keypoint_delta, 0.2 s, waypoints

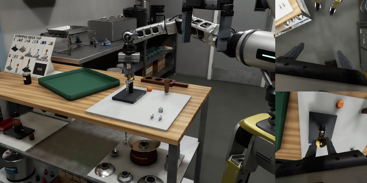R -45 415 1286, 0 100 -1, 100 0 -9, 30. L 151 106 582, 0 100 0, 47 0 -88, 110. Base. Camera 1406, 0 37 93, 100 0 0

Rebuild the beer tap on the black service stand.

R500500501516500520483500484 L500500500 B500500500
